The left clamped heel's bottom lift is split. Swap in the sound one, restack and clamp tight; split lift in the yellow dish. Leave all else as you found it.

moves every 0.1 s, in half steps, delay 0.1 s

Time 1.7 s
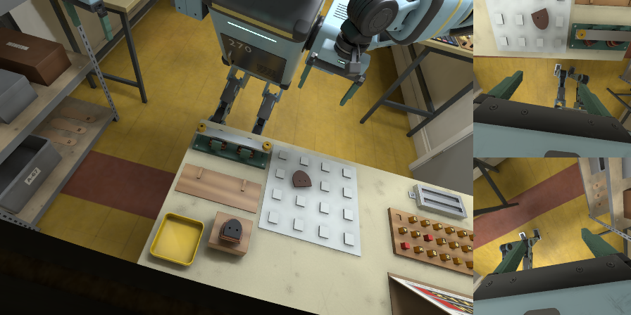C558 R405620429500600500408500540110e404573506 L573604372500600500409500541110e648549393

hold
B505499504
B517498514
B533497527
B546497538
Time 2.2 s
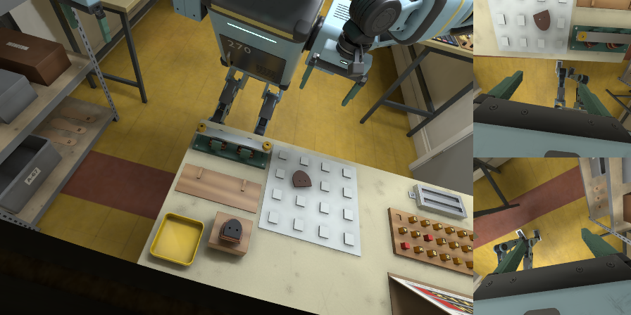C558 R405619422500600499407500537110e402573501 L574604369500600499408500538110e648549392

B552496543
B552496543
B545497537
B532498527
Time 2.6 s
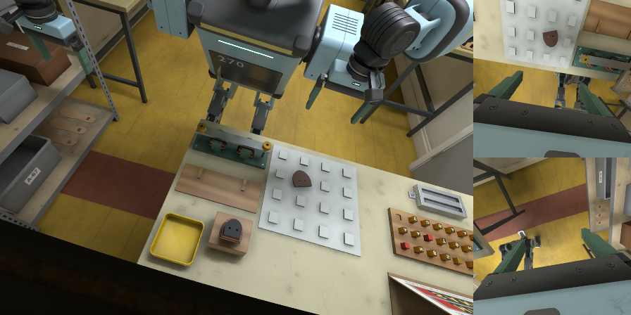C558 R402620383500600500403500525110e390573464 L577605353500600500404500526110e647549386

B515499513
hold
hold
hold
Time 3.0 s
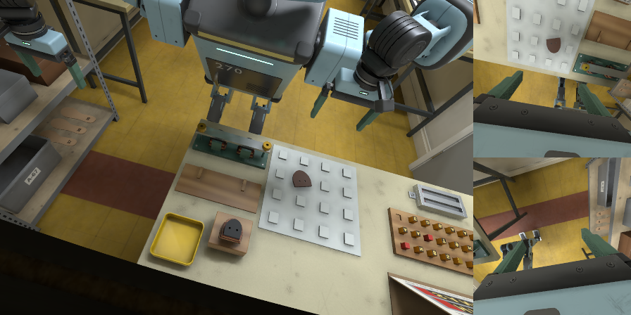C558 R403620373500600500402500522110e387573448 L579604349500600500403500523110e648549383

hold
hold
hold
hold
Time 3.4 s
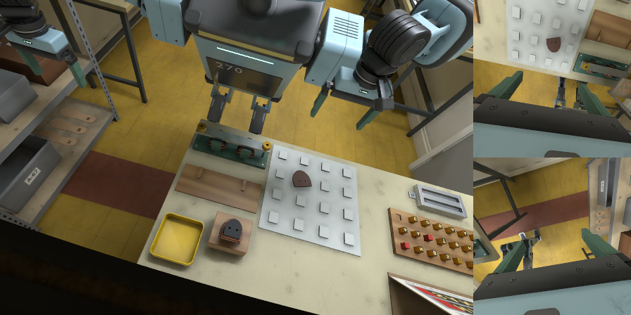C558 R403620374500600500402500522110e387573449 L579605349500600500403500523110e648549384

hold
hold
E496503
E480517
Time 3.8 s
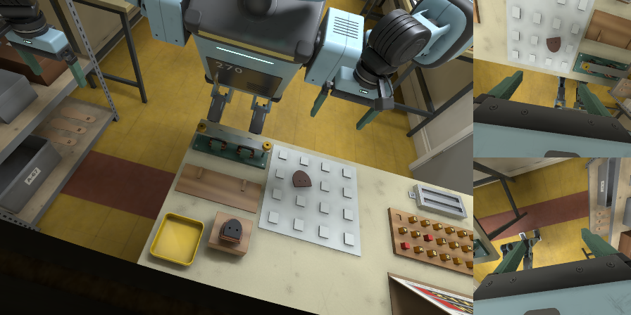C558 R403620374500600500402500522110e387573449 L579604349500600500403500523110e648549384

E458535
E445545
E452539
hold
